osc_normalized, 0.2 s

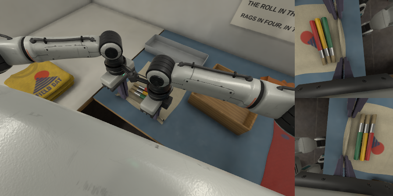R 356 80 13, 0 0 -100, 98 -22 0, 6. L 395 243 13, 0 0 -100, -98 22 0, 5. Base. Head 22 58. Camera 133 26 509, 49 20 -85, 37 -93 0

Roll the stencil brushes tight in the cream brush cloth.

[0.000, 0.000, 0.000, 0.000, 0.000, 0.000, 0.90, 0.000, 0.000, 0.000, 0.000, 0.000, 0.000, 0.97, 0.000, 0.000, 0.000, 0.000, 0.000]
